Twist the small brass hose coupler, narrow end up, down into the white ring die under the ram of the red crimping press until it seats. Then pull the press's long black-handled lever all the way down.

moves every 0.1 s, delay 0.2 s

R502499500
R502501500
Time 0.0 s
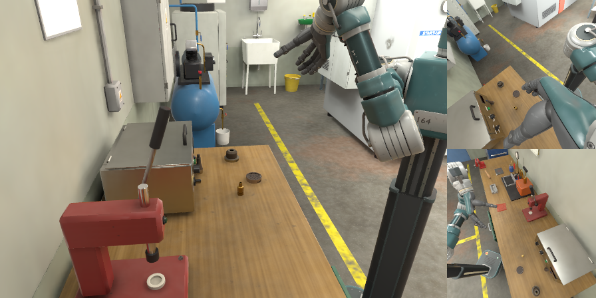C525 R546535471431565533565535567096t515488623i521606624m504606625r487607622l472604602e596567412

R502507501e500508500
R502515501e499516500
R502522500e499523500
R502526500e500527501
R502526500e501527501
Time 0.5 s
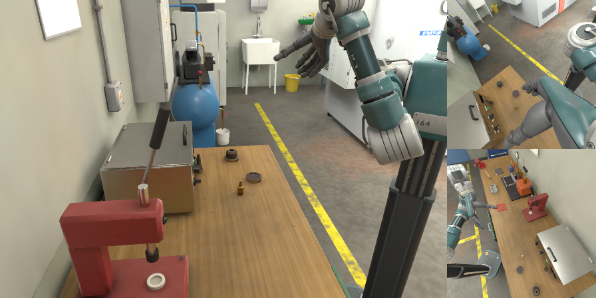C525 R547538471431565533565535567096t515488623i521606624m504606625r487607622l472604602e597570412

R502523501e501524500
R502522501e500523500
R502521501e499522500
R502522500e499524500
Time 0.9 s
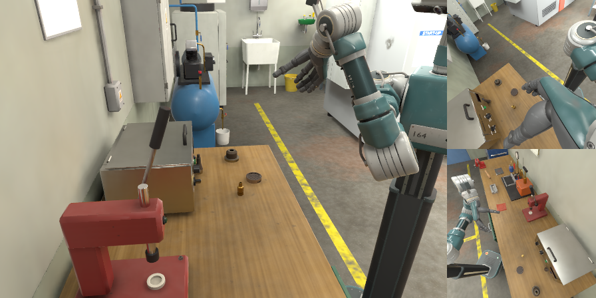C525 R546549471431565533565535567096t515488623i521606624m504606625r487607622l472604602e597580412

R502523500e500524500
R502522500e500524500
R502520501e499521500
R502515501e497517500
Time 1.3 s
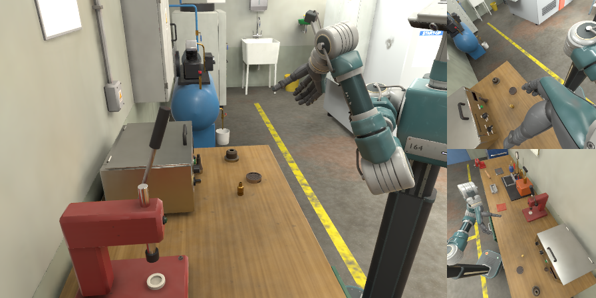C525 R546558471431565533565535567096t515488623i521606624m504606625r487607622l472604602e597590412

R502508500
hold
hold
hold
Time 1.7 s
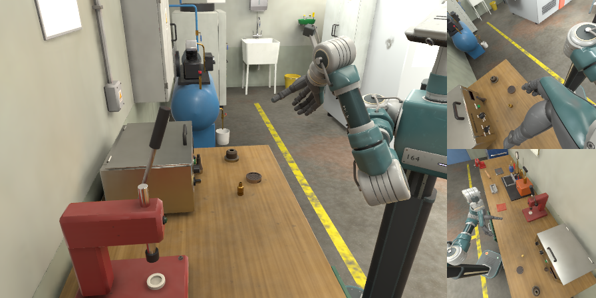C525 R546564471431565533565535567096t515488623i521606624m504606625r487607622l472604602e596597412

hold
hold
Rr500497501
Ri501500500m501500500r500476499l501488505
Ri502500500m502500500r501442481l504457504
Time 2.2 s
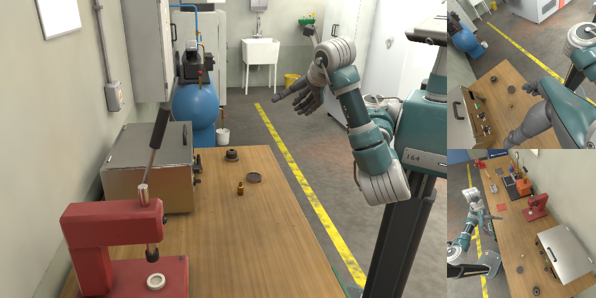C525 R547564471431565533565535567096t515488623i521606624m504606625r487607622l472604602e597597412

Rr502439455l507437481
Ri502500500r503460449l506448456
Rl503475456
Rl501497476
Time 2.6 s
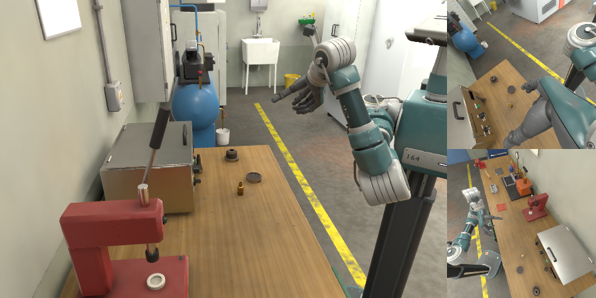C525 R547565471431565533565535567096t515488623i523605624m506606625r489544593l477550598e597597412

Rl500502493
R498501499t500503501i500493501m500496500r500500496l500501496e494504502
R488505492501498500500t500509501i500488501m500491500e484515507
R477510484502496500500t500511501i500486501m500488500e478523512
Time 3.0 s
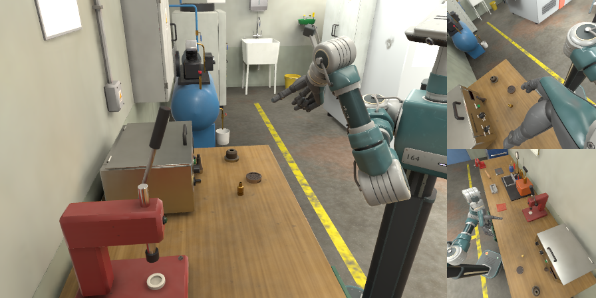C525 R547565471431565533565535567096t515488623i524605624m506606625r490540570l479538563e597597412

R468515478503495500500t500511500i500488500m500488500e482523512
R465517475504494501500t500511500i500489500m500488500
R463519473504493501500t500512500i500496500m500488500
R462520473504493501500t500507500i500496500m501495500e493515508
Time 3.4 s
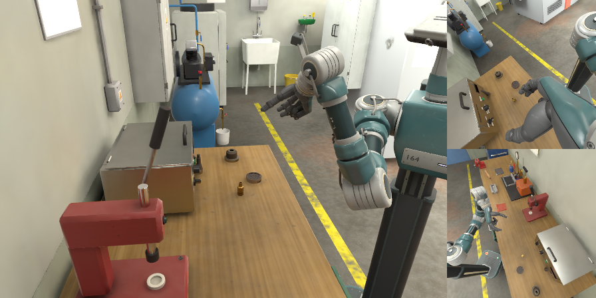C525 R535569464430564532562533572076t515500624i524589626m506593625r490540566l478539560e590604416

R460523474503493500500t500505500m501496500e487515511
R459525476503493500500t500505500i500496500m500498500e485516513
R460527478504493500500t499500500i500500499m500499500e485518515
R462530481504493501500t499500500i500501500e484520517
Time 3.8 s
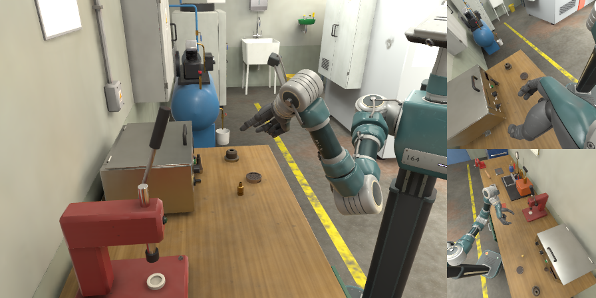C525 R519578452427562528554528579060t515509624i524584626m507584625r490540566l478539560e586610419

R464535486504493501500t500499500i500501500m500499500e483524522
R469539493503493501500m500499500e484530527
R478544505503492501500e493536528
R489546516504492500500e505541526
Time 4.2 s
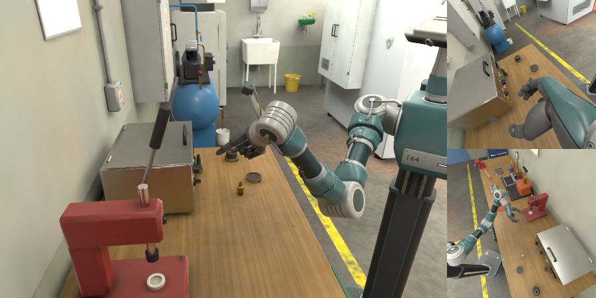C525 R502591445424560526547523585058t515510624i524584625m506583625r490540566l478539560e580618426

R503544526504493500500
R513540533504494501500e520545530
R519536538504494501500e522546536
R522533540504493501500e525542538
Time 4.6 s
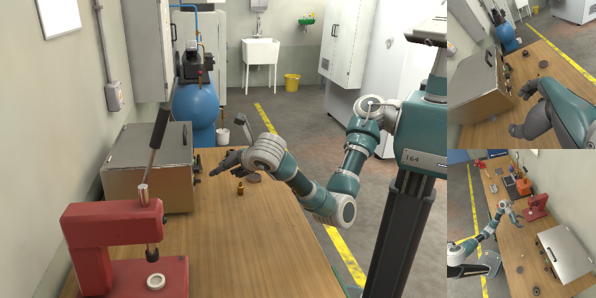C525 R498610452421558521538519591058t515510624i524583625m506583625r490540566l478539560e581634437

R525530541504493500500e527539540
R527528540504494500500e528535544
R527527540504494500500e531531545
R527527541504494500500e533528551
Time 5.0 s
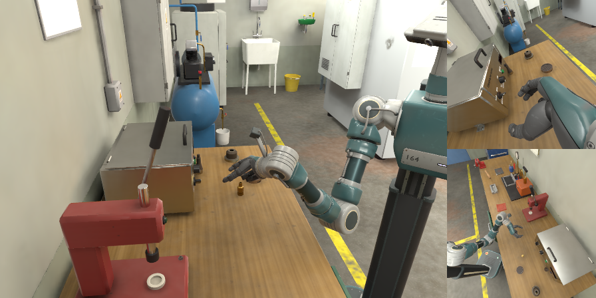C525 R506622466419557517529514594058t515510624i524583625m506583625r490540566l478539560e591652453

R528526541505494500500e537524553
R528526541505494501500e537519564
R528527540504494500500e541513567
R527528540504494500500e544506568
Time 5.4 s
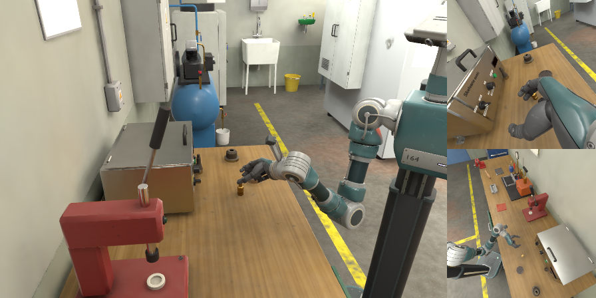C525 R518635484418556512519508598058t515510624i524583625m506583625r490540566l478539560e606664473

R525529538504495500500e544497570
R521529535504495500500e544490563
R515528530503496500500e536486553
R510527523502498500500e523485547
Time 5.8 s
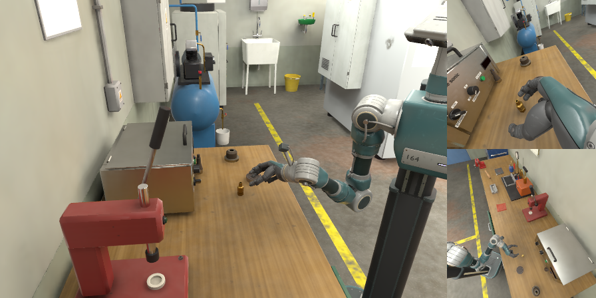C525 R528647500417555508511502599058t515510624i524583625m506583625r490540566l478539560e624667502

R503524515501499500500e507486540
R499518509e499490529
R499510504e497495515
hold
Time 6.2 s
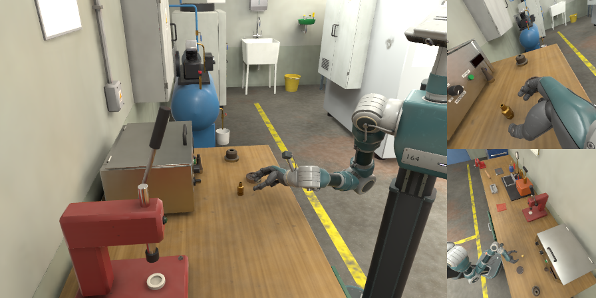C525 R531657508416554506508500600058t515510624i524583625m506583625r490540566l478539560e634661522

hold
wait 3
R501499499
hold
hold
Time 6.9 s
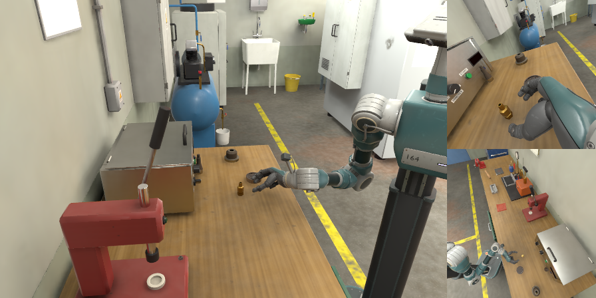C525 R531660509416555506508500600058t515510624i524583625m506583625r490540566l478539560e634660525

R490505502500499500500t500501500i500499500m500499500e486496514
R480510505500498500500t500505500i500495500m500495500e478494520
R474512507500498500500e478495515
R476511505500498500500t500505500i500495500m500495500
R481509501500498500500t500504500i500495500m500495500
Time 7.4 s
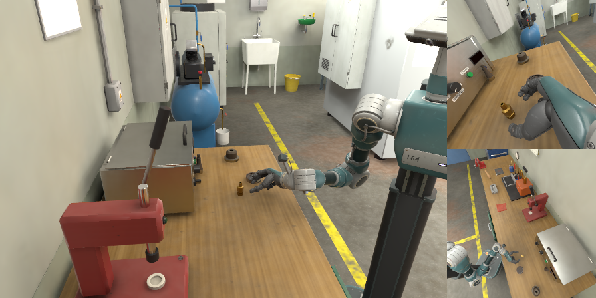C525 R527662510416555505506500600055t515511624i524582625m506581625r490540566l478539560e629659530

R487506500t500504500i500495500m500495500
R494503500500499500500t500504500i500495500m500495500
Rt500504500i500495500m500495500
Rt500504500i500495500m500495500
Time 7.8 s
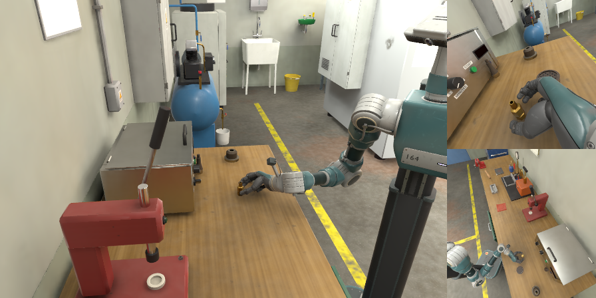C525 R518666512416555503504500600043t515517624i524575625m506575625r490540566l478539560e624659531

Rt500504500i500495500m500495500
Rt500504500i500495500m500495500
Rt500504500i500495500m500495500
Rt500504500i500495500m500495500
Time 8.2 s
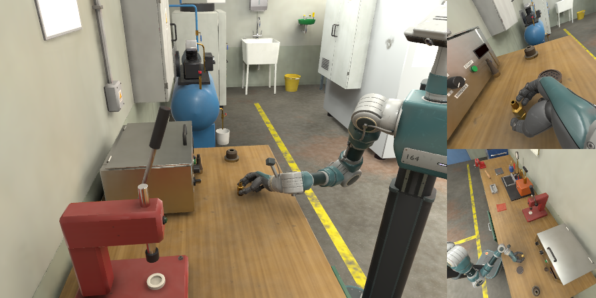C525 R518666512416555503503500600033t515521624i524569625m506569625r490540566l478539560e624659531

Rt500505500i500495500m500495500
Rt500505500i500494500m500495500
Rt500505500i500494500m500494500
Rt500501500i500498500m500499500
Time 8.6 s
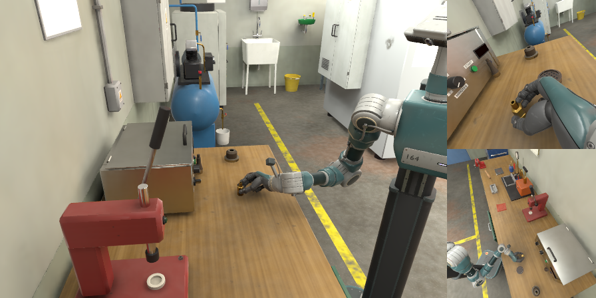C525 R518666512416555503503500600022t515526624i524563626m506563626r490540566l478539560e624659531

Rt500509498i499497499m500497498r500501499l501500499
Rt501517495i499494497m499494496r500500497l501500497
Rt502522493i498491496m499491495
Ri498490496r500500497
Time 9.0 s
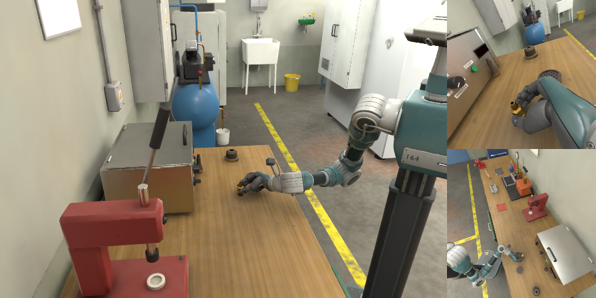C525 R518666512416555503503500600018t515528625i524561626m506561626r490540566l479539559e624659531

Ri498489497m500489496r500500497l501500497
Rr500500497
R500498499r500500497
R499492497t502521493r500500497l500500498
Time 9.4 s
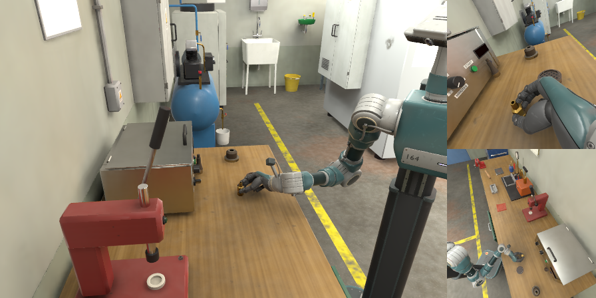C525 R518666512416555503503500600016t515529624i523561625m506560625r490540562l479539556e624659531

R497484493
R494479484500498500500
R489477475500496500500r500501498l500501498
R484479465500492500500
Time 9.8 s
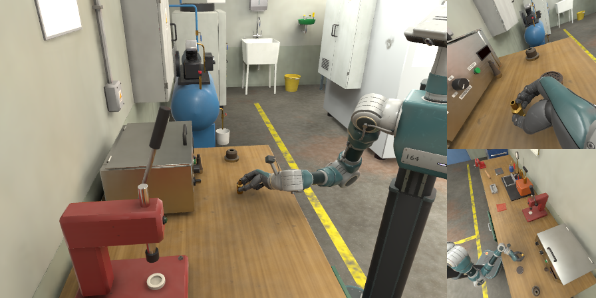C525 R517663511416555503503500600016t515529624i524560626m507560626r491540559l479539554e622659530

R479480458500488500500e466502489
R477484453500485500500r499501499l500501499e465500490
R476487451500485500500e466499488
R476491450500484500500e468499485
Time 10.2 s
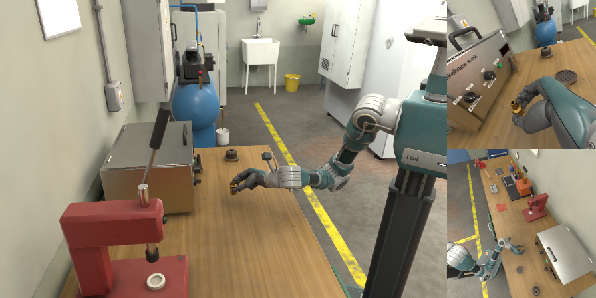C525 R509653495417555492490500600016t515529624i524560626m507560626r491540557l479540552e610661525

R475492450500484500500r500502499l500501500e469498484
R475493450500484500500e470497484
R475494450500484500500e471495483
R476496450499484500500e473494482
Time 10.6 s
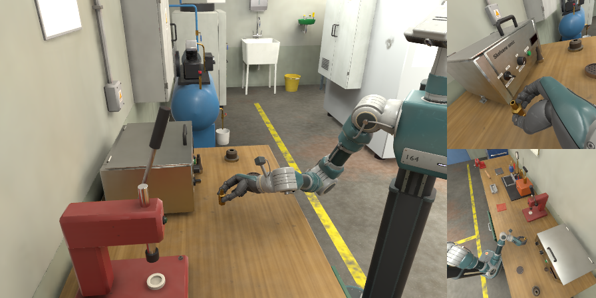C525 R499650474421555474469500595016t515529624i524560626m507560626r490542556l478541551e596660519

R475497450499484500500e473493482
R475498450500484500500
R475498450500484500500
R475499450499484500500
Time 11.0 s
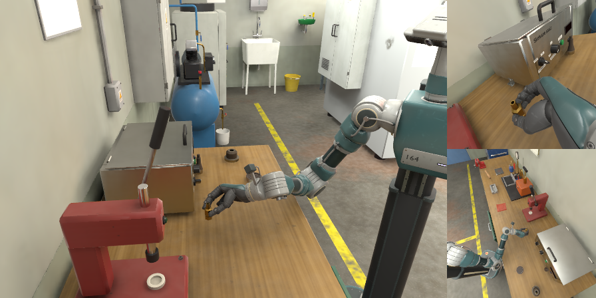C525 R488649452428556458449500586016t515529624i524560626m507560626r490543556l478542551e585658511

R474500450499484500500
R475501452500485500500
R476502454500485500500e488494466
R479503460499487500500e501501455
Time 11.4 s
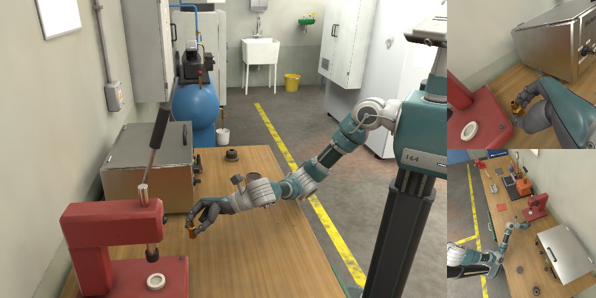C525 R477649431440556443431500573016t515529624i524560626m507560626r490543556l478542551e574654502

R483504465499489500500e509503450
R487503473500491500500e509501456
R491503481500494500500e507499464
R496502490499497500500e505499479
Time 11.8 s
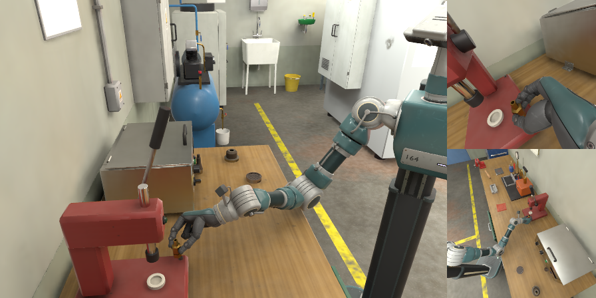C525 R469650415450556434420500560016t515529624i524560626m507560626r490543556l478542551e572653485

Re502499492
hold
R502499501500500500500
hold
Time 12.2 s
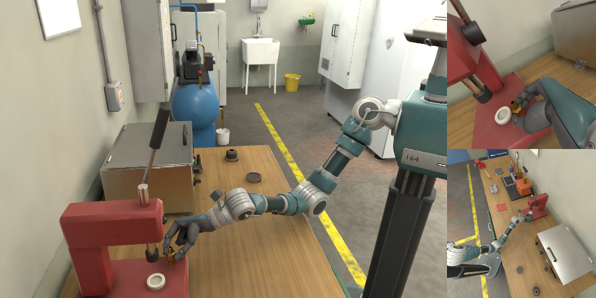C525 R467651411454556431417500556016t515529624i524560626m507560626r490543556l478542551e575653476

R500499499t503524492i498487495m499488494
R495499490t504530489i498484494m499485493
R489498481t504530488m499484492
R486498476t504531487
R486498478499499501500
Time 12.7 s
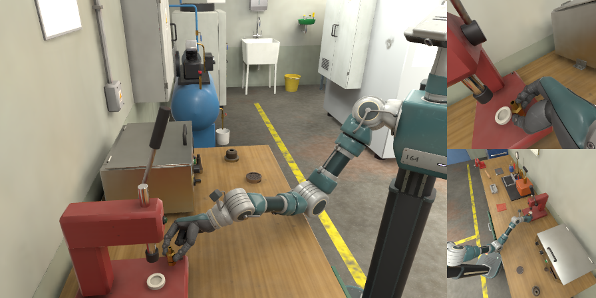C525 R466651410454556431417500556016t515529624i524560626m507560626r490543556l478542551e574652475

R489499482499498501500
R492500487500498500500
R496501492500498500500
R499503496500498500500
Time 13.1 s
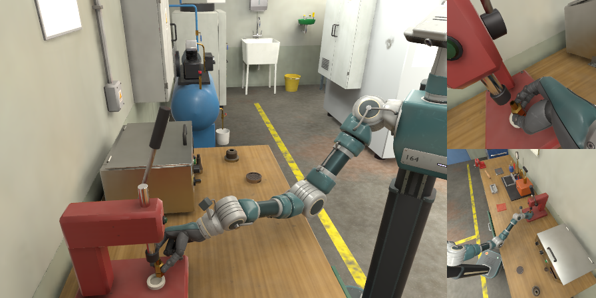C525 R460651401454555430417500555015t515529624i525560626m508560625r490543556l478542551e569646468

R501504499
R501504500500501500500
R503505500500507500500
R504506499500515500500
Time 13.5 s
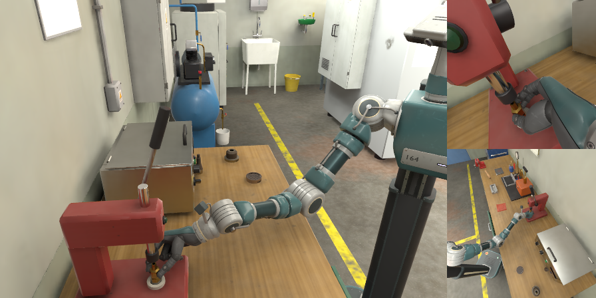C525 R458652398456555429415500553015t515529624i525560626m508560625r490543556l478542551e567645466

R505506498501519501500
R505506497502520502500t505531488i496485494m497484492
R505506497503520502500
R505507496503520502500
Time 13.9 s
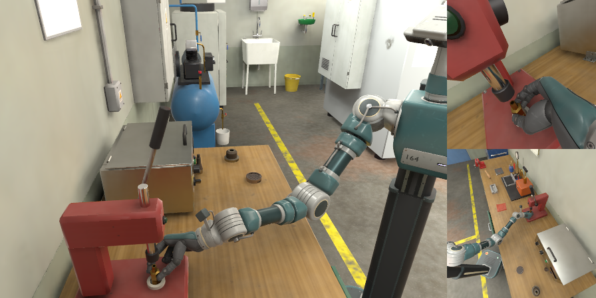C525 R458654398445555438425500566015t516530624i525560626m508560625r490543556l478542551e571644460

R505509496502520502500
R505510496502520502500
R504511496501520501500t501529488i496483493
R504511496501519500500
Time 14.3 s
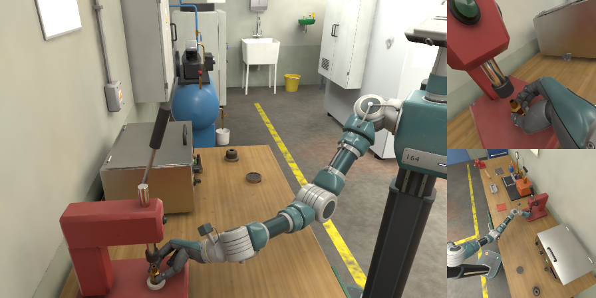C525 R459654398429554454443495582015t518530624i525561626m506560626r490543556l478542551e571638450

R504510498500512499500
R503510500500505498500
Rt499529489
hold
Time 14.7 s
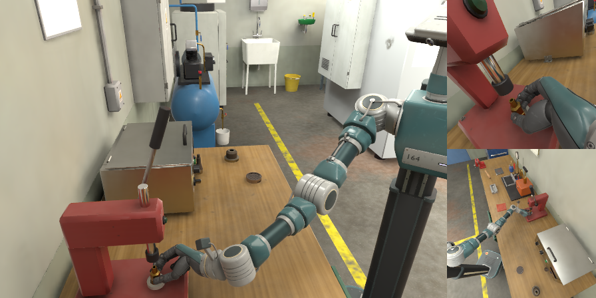C525 R459655397418551476468493594015t519530624i523561626m507560625r490543556l478542551e567623440

R502509501t498529489
R502504501
R502498501
R502497501t498529488i498483493m499485493
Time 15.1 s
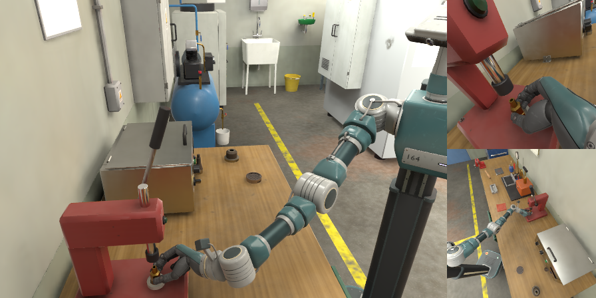C525 R459655397418552476469493595015t519530624i523561626m507560625r490543556l478542551e566622440

hold
hold
R503499501t498524491i498487495m499488494
R503500500t499509497i499495498m499495498
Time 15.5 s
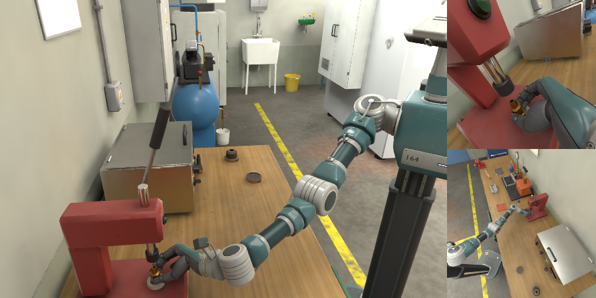C525 R459654397419553477469494595015t518530624i523560626m506560625r490543556l478542551e567624440

R503501500t500499500i500501500m500501500
Ri500501500
R503500501t500498500i500501500m500501500
R504499502t500498500i500502500m500502500
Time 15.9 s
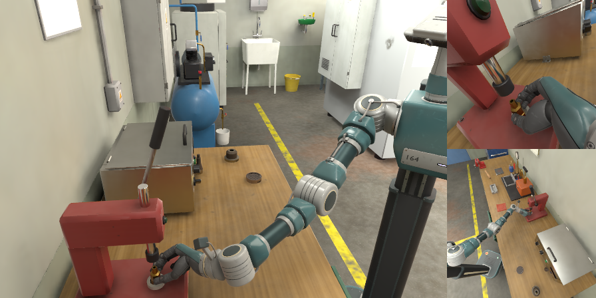C525 R459654397418553477469494595017t517529624i523561626m506561625r490543556l478542551e567624440

R510497504t500495500i500505500m500506500r500500501l500500501
R518492508t499491500i500511499m500513499r500500503
R525483512t498487500i500515499m500517499r500499503l501498505
R527474514t498484500i500517500m500517500r500498507l500499503
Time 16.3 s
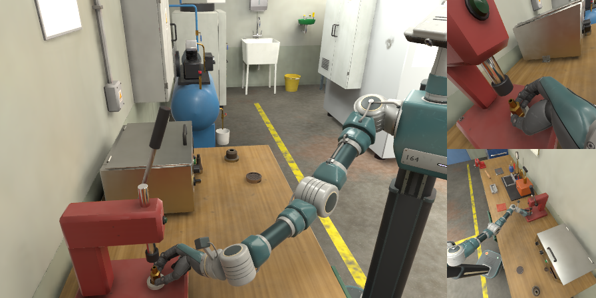C525 R460654397419553476468494595023t517526624i523565626m506564626r490543556l478542551e569627440

R526465515t499485500i500515500m500514500r500499504l501498506
R524457515t499491500r500500504e508515510
R521452515r500500502l501499504e493508515
R518449514r500500502e481502520
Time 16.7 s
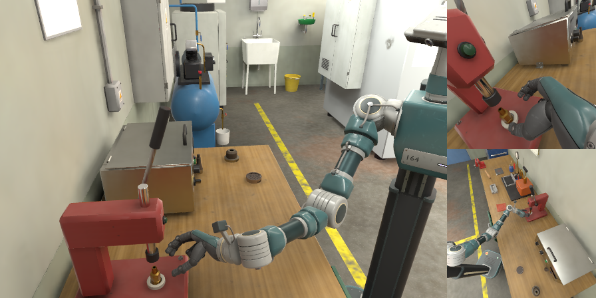C525 R470645402419553476468494595059t515510624i523583625m507584625r490541562l478540556e578639444

R515447513502496500500e475497522
R514446512504492500500r500499501e478496519
R513445512505489500500r500499501e483494513
R512445511505488500500
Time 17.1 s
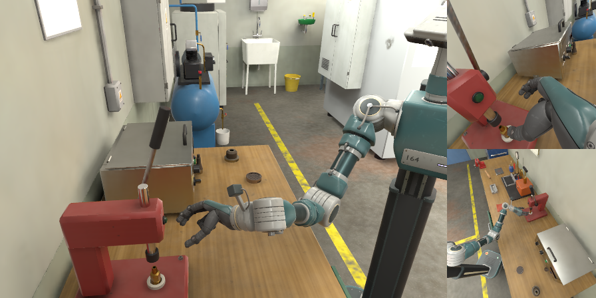C525 R478625408419553475467493594067t515506624i523588625m507588625r490541565l479539559e574642452

R510445511505487500500r500500501
R509445511506487501500
R508445511506487501500e489483491
R507445510505487500500e491479485
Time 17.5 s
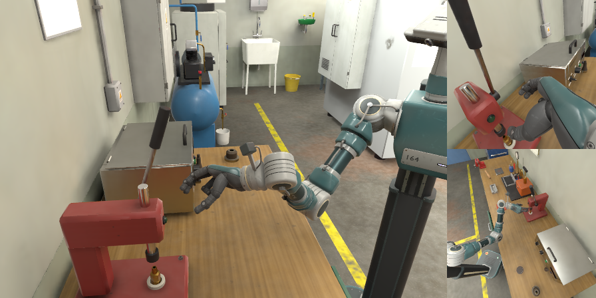C525 R482606412424556468454488588067t515506624i523588625m507588625r490540565l479539560e567639455

R507445509505487500500e493474479
R505444508506487500500e494469475
R503445508506487500500e493464475
R500445507506488500500e488459482
